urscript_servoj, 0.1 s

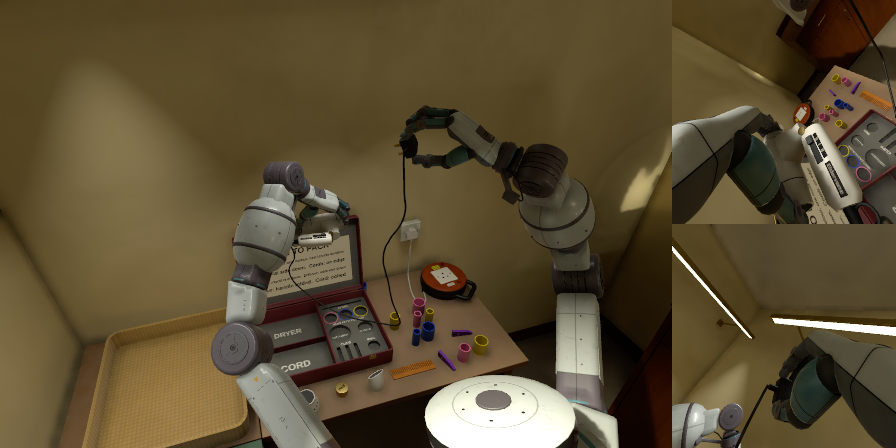R joints 149 34 -37 101 70 -59 35, 597 -20 882, 64 65 -41, 28 30 91, 41, tips 20 29 153, 30 89 155, 6 92 155. L joints 147 30 -69 60 108 -88 -59, 887 138 527, 41 4 -91, 0 100 4, 119, tips 22 13 151, 31 -136 149, 7 -135 153. Torso joints 273. Base. Camera -149 355 1249, 80 -21 -57, -27 -96 -3
servoj([2.5946, 0.5924, -0.6516, 1.7551, 1.2226, -1.0375, 0.6156]) # right
rq_move(167) # right
set_thumb([0.020, 0.029, 0.153]) # right
set_index([0.030, 0.089, 0.155]) # right
set_middle([0.006, 0.092, 0.155]) # right
servoj([2.5668, 0.5163, -1.2035, 1.0533, 1.8830, -1.5315, -1.0298]) # left
rq_move(0) # left
set_thumb([0.022, 0.013, 0.151]) # left
set_index([0.031, -0.136, 0.149]) # left
set_middle([0.007, -0.135, 0.153]) # left
set_torso([0.273])
set_base([0.000, 0.000, 0.0000])

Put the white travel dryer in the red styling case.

servoj([2.6010, 0.5177, -0.6451, 1.7039, 1.1505, -0.9464, 0.6425]) # right
rq_move(198) # right
set_thumb([0.024, 0.072, 0.137]) # right
set_index([0.029, 0.057, 0.145]) # right
set_middle([0.006, 0.077, 0.150]) # right
servoj([2.5202, 0.5749, -1.1955, 1.0716, 1.8799, -1.5297, -1.0831]) # left
rq_move(13) # left
set_thumb([0.018, -0.021, 0.153]) # left
set_index([0.029, -0.097, 0.155]) # left
set_middle([0.007, -0.111, 0.155]) # left
set_torso([0.274])
